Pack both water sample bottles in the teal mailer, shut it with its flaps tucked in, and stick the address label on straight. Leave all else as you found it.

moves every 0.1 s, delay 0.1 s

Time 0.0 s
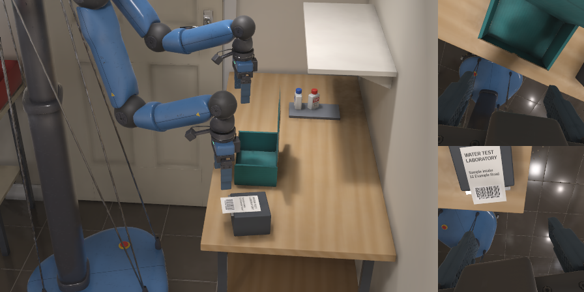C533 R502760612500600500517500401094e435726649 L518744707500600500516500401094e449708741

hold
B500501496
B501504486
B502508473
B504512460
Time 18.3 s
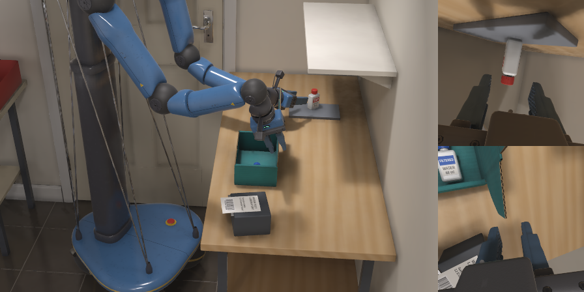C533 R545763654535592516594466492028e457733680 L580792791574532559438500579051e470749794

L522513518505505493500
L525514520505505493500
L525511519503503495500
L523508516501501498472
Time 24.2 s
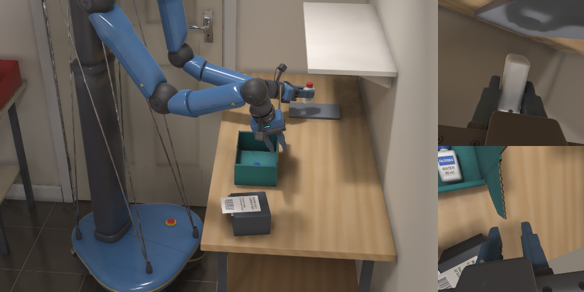C533 R545763654535592516594466492028e457733680 L588787793589527535460513591030e463751800

L456494467475479508500
L453499464475477508500
L453499463475477508500
L455499460474476508500
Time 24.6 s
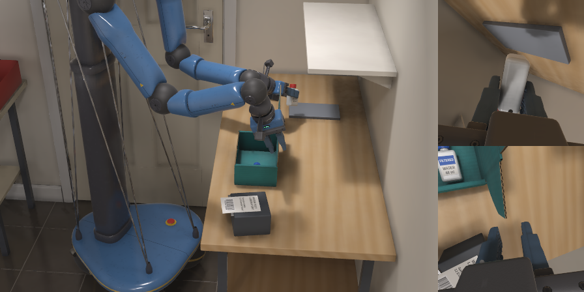C533 R545763654535592516594466492028e457733680 L571783781575549545436533569030e461751799

L457499457473476509500
L461499452472476509500
L465499449472475509500
L470497446472474509500
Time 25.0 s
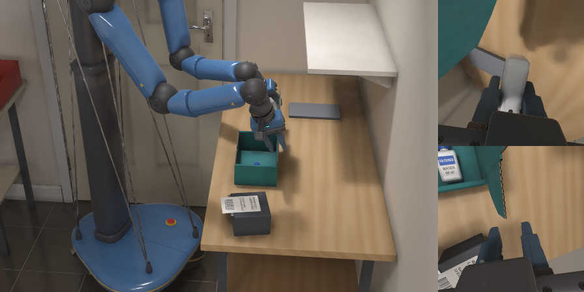C533 R545763654535592516594466492028e457733680 L553783762551575542414543527030e465750792

L475497443472474509500
L480497441473475509500
L484496439473475509500
L486495437472475509500
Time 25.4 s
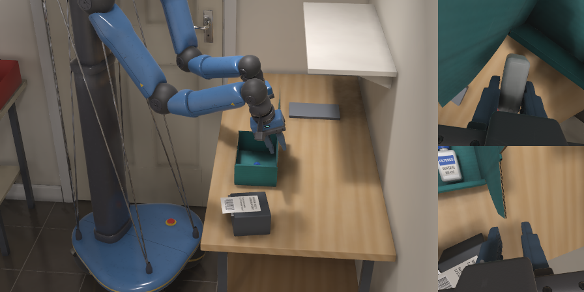C533 R545763654535592516594466492028e457733680 L541782738527594521408532477030e473747783

L487496438473476508500
L490505452479481506500
L494516470486487504500
L498515485492493502500
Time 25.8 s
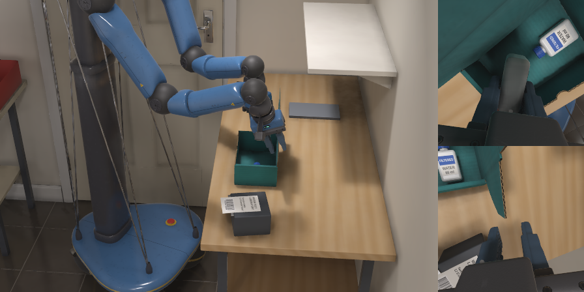C533 R545763654535592516594466491028e457733680 L535783711513599489420504440030e477744777

L500506495497497501500
L501501500
L501500501500499500500
L500501500
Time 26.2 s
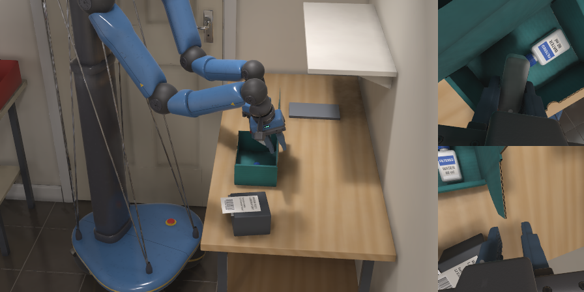C533 R545763654535592516594466492028e457733680 L535786709512598485423500437030e477744777

L500510500
L500522500
L499533501
L499540501
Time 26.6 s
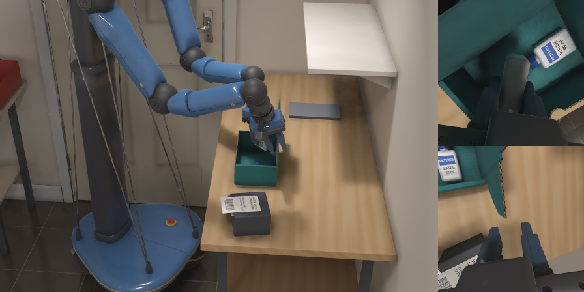C533 R545763654535592516594466492028e457733680 L535792709512598486423500436030e476744777

L499537501
L500529501500500500510
L500517501500500500506
L500506500
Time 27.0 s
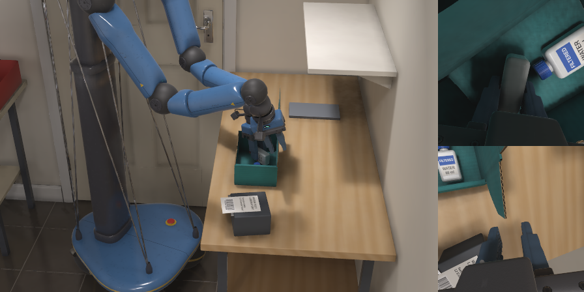C533 R545763654535592516594466492028e457733680 L535807709512598486423500436030e476745778

L499501500
hold
hold
L500500500
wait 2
L500484500
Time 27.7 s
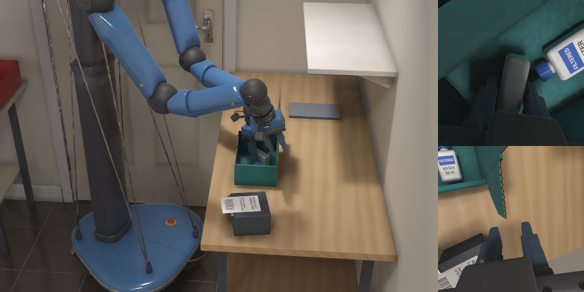C533 R545763654535592516594466492028e457733680 L535808709512598486423500436036e476745778

L500467501
L501455505500501498500
L502451512500503496500
L506457526500507491500
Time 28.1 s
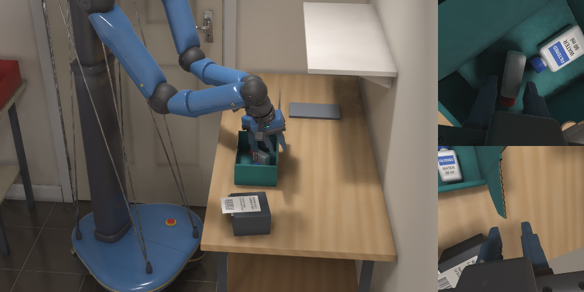C533 R545763654535592516594466492028e457733680 L535799709513598486423500436036e475745779

L511468541500511486492
L513475549500514483500
L513478552500515482500
L514479551501516482500
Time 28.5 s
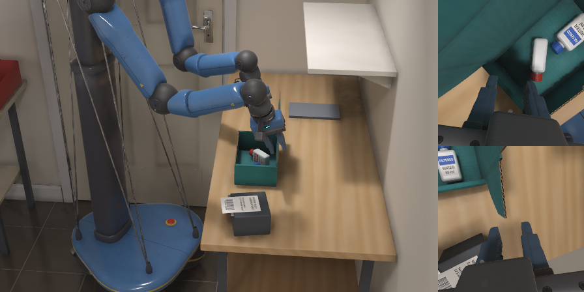C533 R545763654535592516594466492028e457733680 L539780725529594481415516449034e468749790

L516477548503518484500
L520474537506523489500
L524473522510527494500
L523477505513525500500
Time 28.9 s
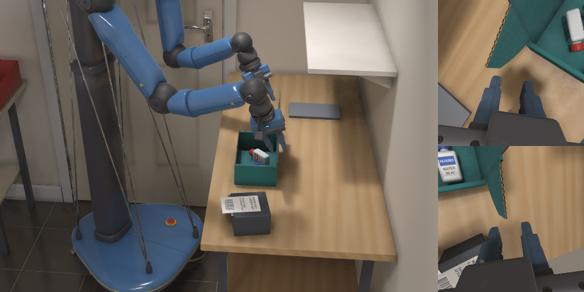C533 R545762654535592516594466492028e457733680 L544771744542587475411535470028e460751800

L519483492513519505500
L511490491508510504500
L503496497503503502500
hold
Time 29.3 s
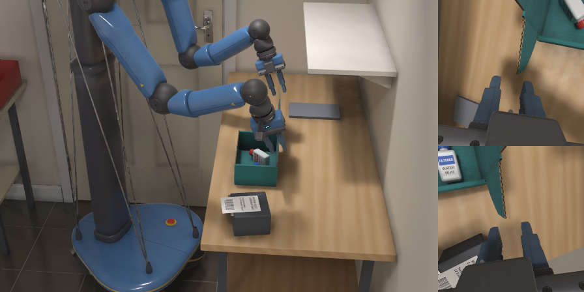C533 R545763654535592516594466491028e457733680 L554762745533592477407535507028e474748792

L498499501
hold
hold
L501501499
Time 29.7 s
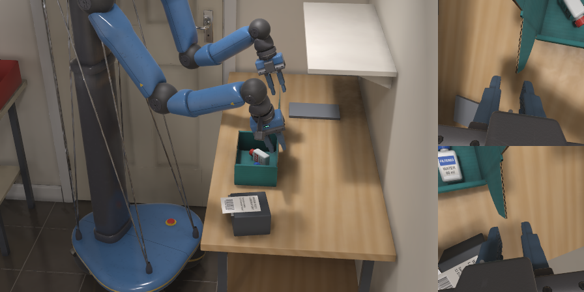C533 R545762654535592516594466492028e457733680 L553762745532592478406534508028e475748792

L500501498
hold
hold
hold
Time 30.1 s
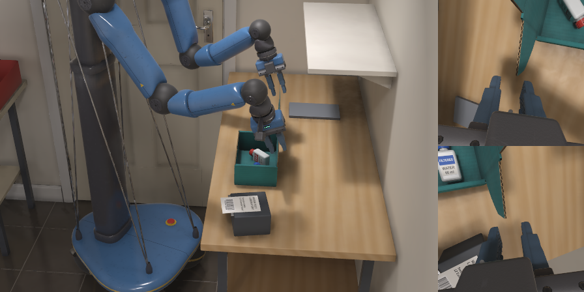C533 R545763654535592516594466491028e457733680 L553762744532592478406534508028e475748792

R501502506 L500503494
R502506512 L501507487
R502511518 L500511482
R501513522 L498513479
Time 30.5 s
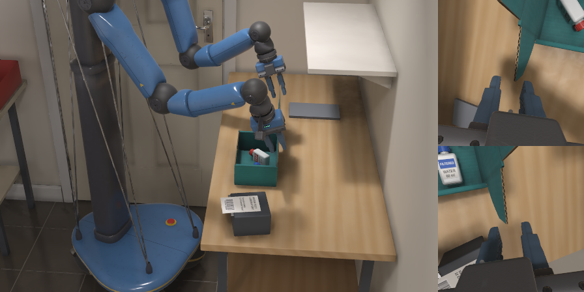C533 R545764657535592516594466492028e456733682 L553764741531592478406534508028e475748791

R498512519500501502500 L494511483500501502500
R494508514500501505472 L491508488500501504472
R489506508501500508500 L488506494501500507500
R487504505501500509500 L486503498501500509500
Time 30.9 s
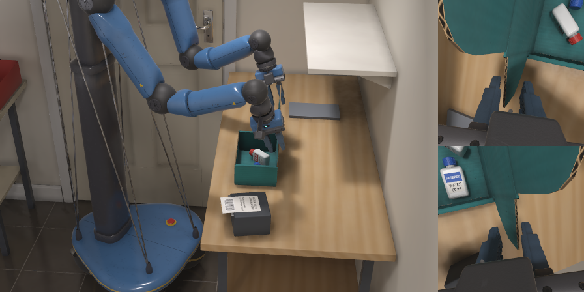C533 R545768664533593516594468491028e455736686 L552768735529593478406532509028e475747789

R491502502501500506500 L491501499500500506500
hold
hold
hold
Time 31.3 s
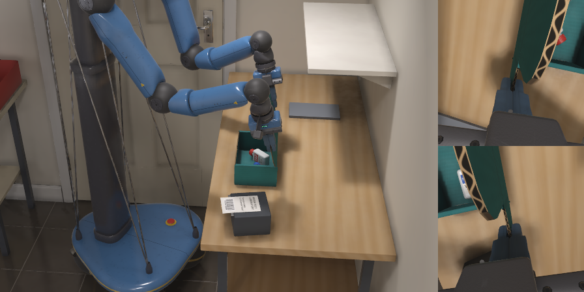C533 R541770666524596517597477490003e456735686 L548770733521596479403523509002e476747788

hold
hold
R497500501502507500500 L497500500499492500500
R494501501504516500500 L494501500497483500500
R492501503505524499500 L491502500495476500500
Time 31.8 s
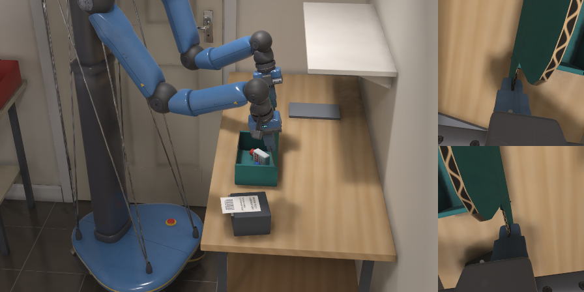C533 R541770666524596517597478489002e455735686 L547770733520596479403523508002e476747788

R490501504506529499500 L490502499494472500500
R490502505507530499500 L489502497493470501500
R491502506507531500500 L490502496493469501500
R492502507507531500500 L491502495493469501500
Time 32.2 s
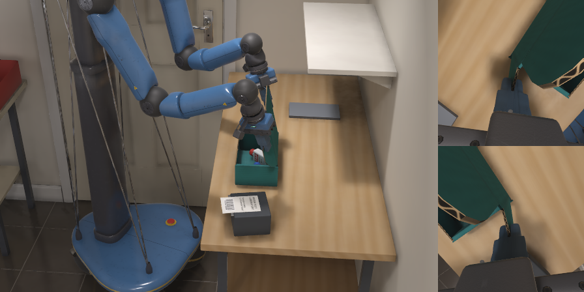C533 R537771667532594514583479447002e448740689 L543771733529594480409521464002e470749790

R494502508507531500500 L491502494493469501500
R494501509507531500500 L492502492493469501500
R495501509507531500500 L493502491493469501500
R496500510507531499500 L494501491493470501500
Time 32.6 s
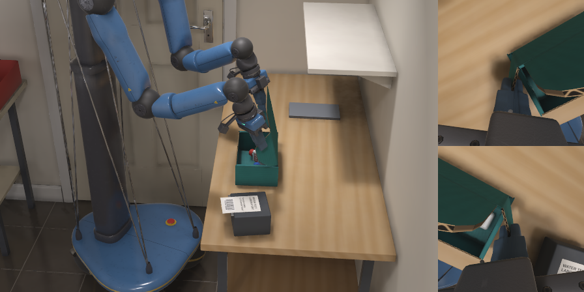C533 R534772671538592508549487414002e441744693 L540772730536592486436513424002e467749790

R497500510507531499500 L495501490493470501500
R499500510507531499500 L497501490493469501500
R499500510507529498500 L497501490493471500500
R497502507504519494500 L495503494494481495500
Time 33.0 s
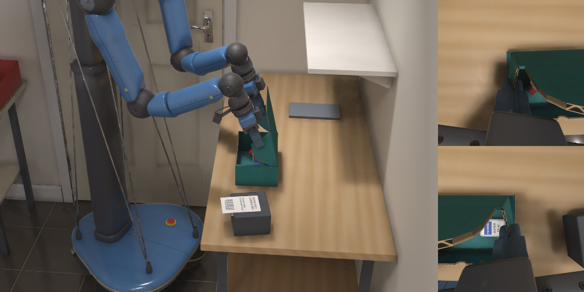C533 R532772675540591499504497400002e437746697 L537772726540591494477504403002e467749787

R493506504501508489500 L492506498496491489500
R488509502500503484500 L488510500497497484500
R486512502499501481500 L486512501498500481500
R487514502498500478500 L486516502498500478500
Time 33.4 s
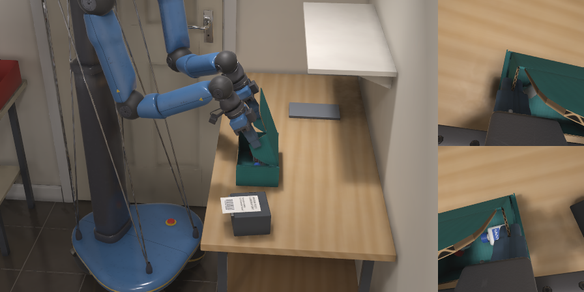C533 R530775677554584494486502401002e425750701 L535774724554584496496498400002e462750791

R488516502497500477500 L488518502498500477500
R491516501498500479500 L491517501498500479500
R493513501498500483522 L494515501498500483500
R496507500499500490500 L496509500499501490500
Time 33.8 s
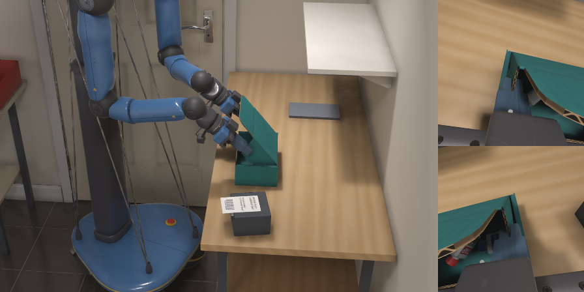C533 R525780678576564492487503401002e403751708 L530780725576565494495497400002e454751802

R498502500
hold
R500499500
hold
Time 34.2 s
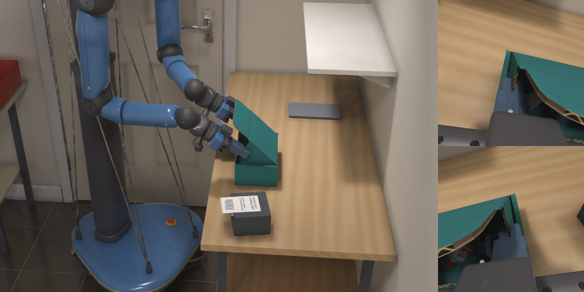C533 R523783678584554491487504401002e399751709 L528783725584554493494496400002e453751805

hold
hold
hold
hold
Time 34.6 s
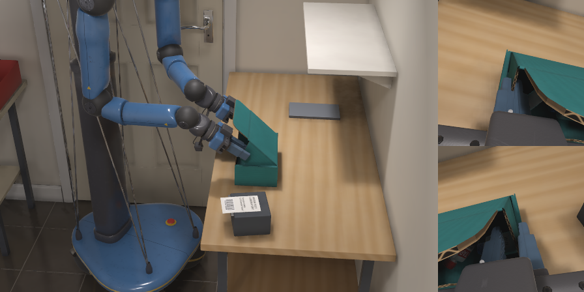C533 R523783678584554491487504401021e399751709 L528783725584554493494496400002e453751805

R489492500
R478485498501499501500
R473485494510502504500 L500501501
R475486488520507506500
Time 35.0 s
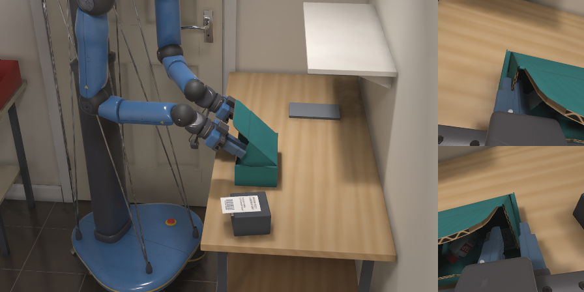C533 R520781678583555492487504401024e395750711 L528783725584554493494497400002e453751804

R480489485526509508500
R485492483528510509500
R487493484529511510500
R489491488530510510500
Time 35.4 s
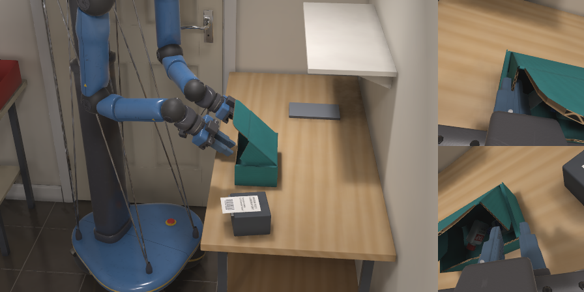C533 R509775671576564504474536411024e398751712 L528783725584554493494497400002e453751805

R491488494529510510500
R493484500529510510500
R497480507529510510500
R499478512529510510500
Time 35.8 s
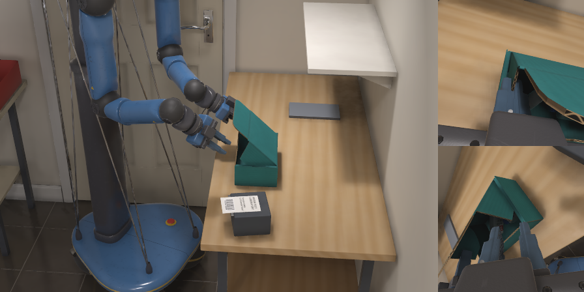C533 R505770668569569523454565440024e407751706 L528783725584554493494497400002e453751805

R501475517529511510500
R503473522529511510500
R507475527529510509500
R511480532527509508500
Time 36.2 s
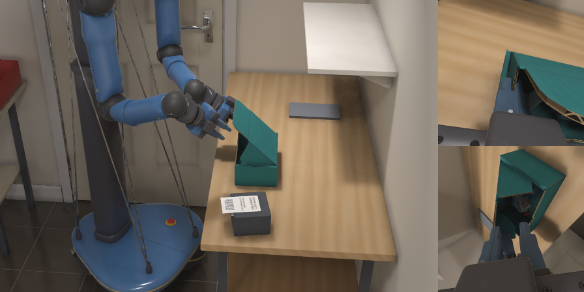C533 R505759675564565542437575480024e413751701 L528783725584554493494497400002e453751805

R518496538517505505500
R522512541506502502476 L501501501500500501522
R517515533 L500500501
R510509520
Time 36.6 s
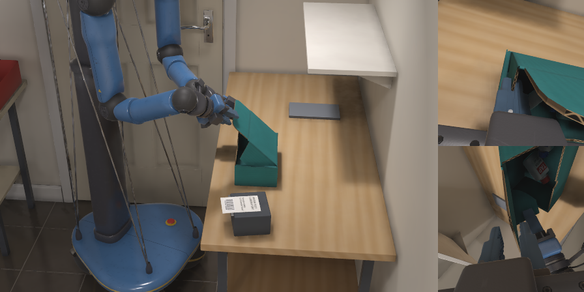C533 R511756689563557553430571505024e413751702 L528783725584554493494497400002e453751805

R505504508
hold
hold
hold
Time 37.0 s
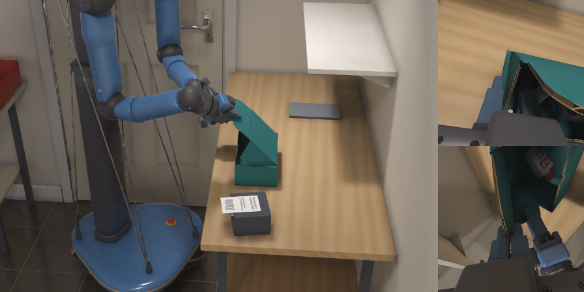C533 R515759697563557552430571505006e412751704 L528783725583555493494497400024e453751805

hold
hold
L485490499500499500500
L472482502
L483482520498500505500
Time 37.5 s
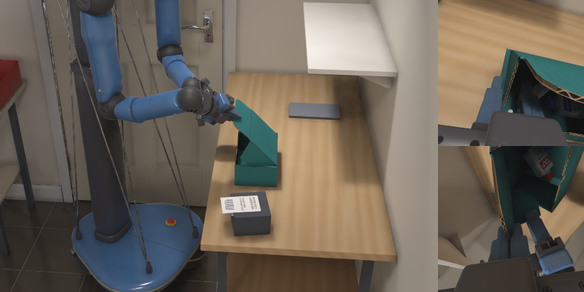C533 R515759697563557552430571505006e412751704 L526781725583555494495497400024e453751805

L503487538496502510500
L521495539495504515500
L533502531494505518500
L542509515493506521500
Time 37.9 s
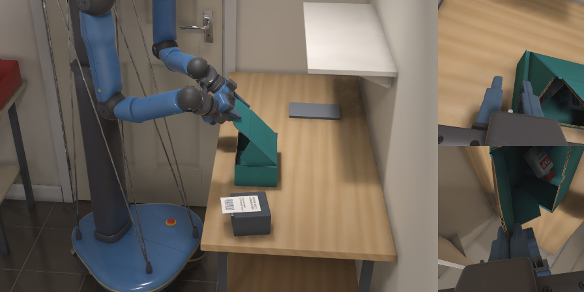C533 R515759697563557552430571505006e412751703 L527776739572568487492489401024e448750815

L549514501493506523500
L552516492492507524500
L552516489491507525540
L544514477492507524540
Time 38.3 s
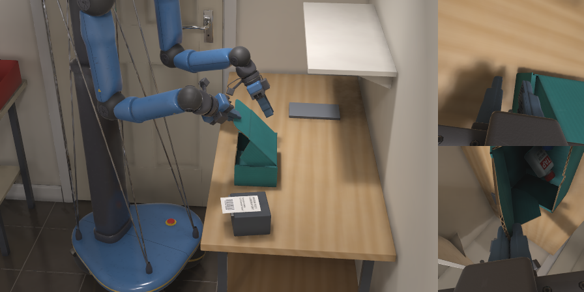C533 R515759697563557552430572505006e412751704 L548783739543586472489474404024e456751802

L533511462492507522540
L516508449494505518540
L502504442496503513540
L495503439496503511540
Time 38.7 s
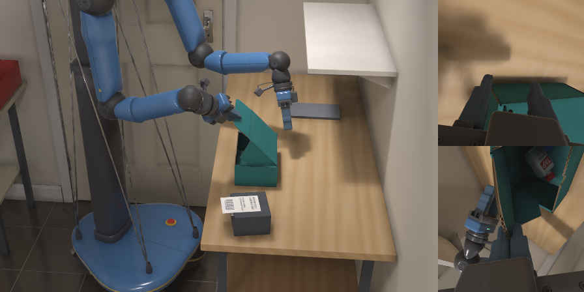C533 R515759697563558552430572505006e412751704 L561787722512591460490461408055e483745787

L493503439496503510500
R498503500500500494500 L490505445497502508500
R496505500500500487500 L488507453498501506500
R495509501499500480500 L486507467499501503500
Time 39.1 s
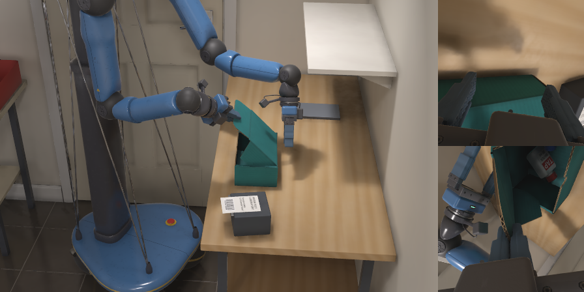C533 R515759697565555552433574505006e411751704 L558788699499590456492456411088e495735773

R494511501498500474500 L486507480
R495513501498500470500 L490505491
R497514501498500469500 L495502497
R499514501498500469500
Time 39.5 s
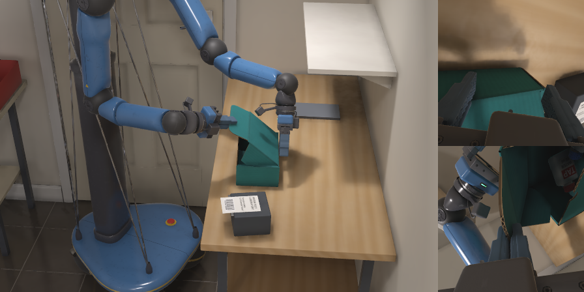C533 R512764697582526552469595502006e400751712 L553791689496589455493455411088e495733768

R501515500498500469500 L497501500
R504516500498501469500
R507516499498501469500
R508514499498500471500
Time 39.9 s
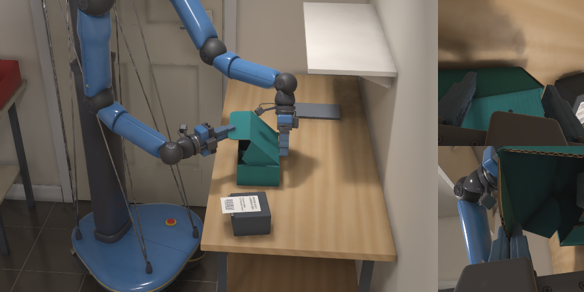C533 R512771697585487551516599499006e400751712 L553791689497589455492455411088e495733768

R509511499498500474500
R508509500498500478510
R506506500498500486506
R503502500499500492500
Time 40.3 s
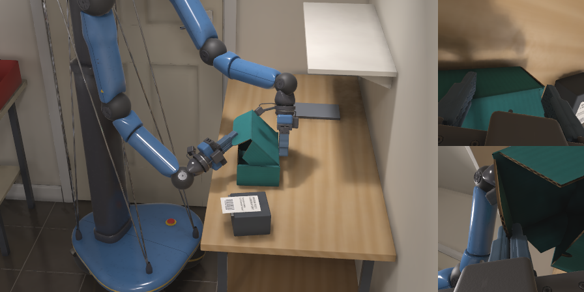C533 R515775697576461551548588497006e416751701 L553791689497589455492455411088e495733768

hold
R501500501
hold
hold
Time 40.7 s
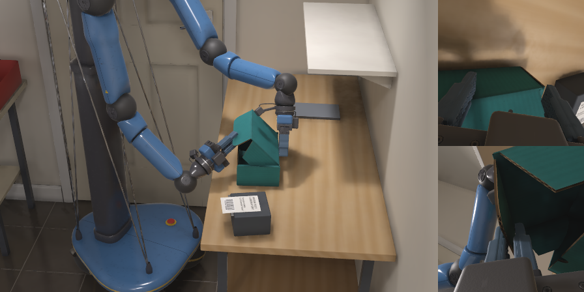C533 R515776696573456551554584496012e420750698 L553791689497589455492455411088e495733768

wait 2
R500506501501499513508 L497500500498502501500
R500513501502499527515 L496499500496504501500
R500513501502500531500 L495499501495508500500
R502510501502500531519 L494498501494511498500
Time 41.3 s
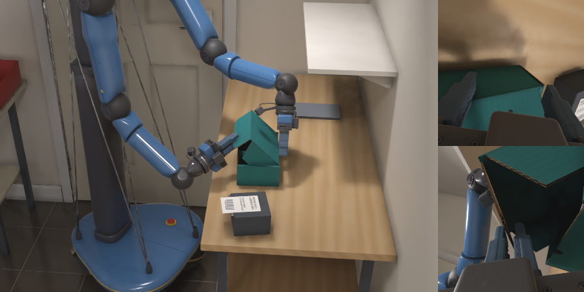C533 R515778696578465552542591497013e413751703 L553791689495588453490453412088e495733769

R504509501502500532500 L493498501493513497500
R504506500502500532500 L493498502493515496500
R504504500503500533500 L492498502493515495500
R503504499503501533500 L492498502495514493500
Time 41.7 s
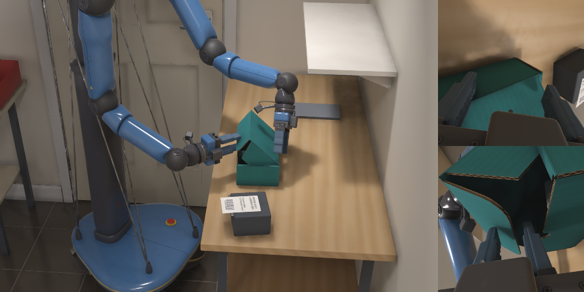C533 R516782697586502551497600500032e404751709 L551790690490584447474446420088e494735771

R500504499502501532500 L493500501500511492500
R496505500502500530500 L494503500504508491500
R495508500502500524500 L495506499505506492500
R495510500501500517500 L495508500504505493500
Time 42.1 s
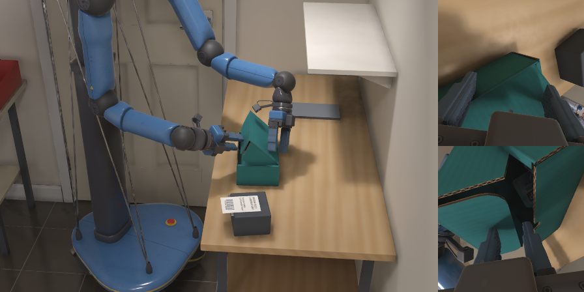C533 R516784697574543552447585504031e405751708 L548789690490583446451448430088e492736772

R496511500501500511500 L495510501504504494500
R496511500501500506500 L495510501504504495500
R497509500500500503500 L495510501504504496500
R498507500 L495510502504503497500
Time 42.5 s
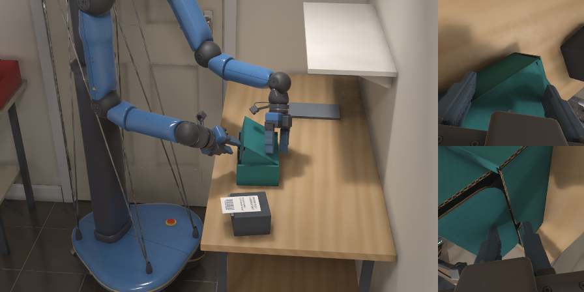C533 R513789697565555552433574506031e406751707 L547790690495586448443455431088e490737772

L495510502504503498500
R501500500
hold
hold
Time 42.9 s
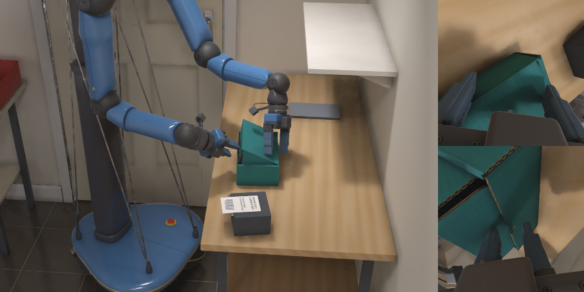C533 R512791697564556552431573506031e406751707 L547791689496586450440458432088e489737772

R499498499 L497510500505508496500
R495497497 L498511498508515492500
R484492492 L499512496509520490500
R475488487498498498491 L501511494510522489500
